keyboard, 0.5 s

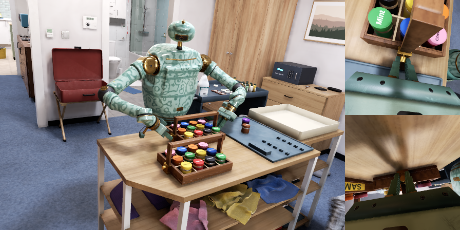R 40 588 1252, 63 67 40, -54 0 84, 15. L 329 587 1439, -47 83 -30, -54 0 84, 15. Base. Camera 617, 3 35 94, 100 -10 0

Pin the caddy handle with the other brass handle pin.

R> d4 w3 x6 L> a4 s3 x6
